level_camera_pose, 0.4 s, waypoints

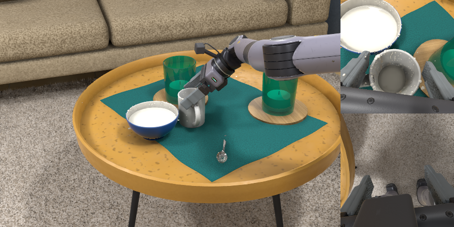R 639 564 1256, 0 100 0, 97 0 24, 94. L 28 627 1189, -72 69 8, 13 1 99, 94. Camera 1135, -2 50 87, 100 4 0
R660641564500600500597500524094 L507657547428569508513501599094

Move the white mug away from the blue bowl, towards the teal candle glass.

L507657547429569508512501599072
